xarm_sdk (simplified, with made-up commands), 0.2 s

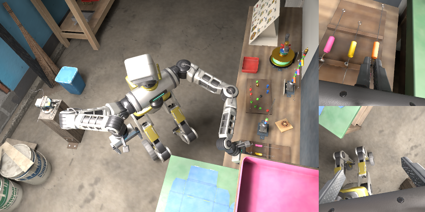R 299 -272 353, 0 0 -100, 0 -100 0, 110. L 632 213 51, 53 47 -70, 66 -75 0, 8. Base. Camera 863 -241 1388, -52 16 -84, 55 82 -19
right.set_servo_cartesian([298.5, -272.0, 353.3, -180.0, 0.0, 0.0])
right.set_gripper_position(850)
left.set_servo_cartesian([631.7, 212.8, 50.9, -179.8, -45.5, 41.4])
left.set_gripper_position(64)
base.move(0.0, 0.0, 0.0)

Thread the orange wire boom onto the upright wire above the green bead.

right.set_servo_cartesian([298.4, -271.9, 353.4, -180.0, 0.0, 0.0])
left.set_servo_cartesian([622.2, 220.9, 88.2, -180.2, -47.6, 34.8])
left.set_gripper_position(47)
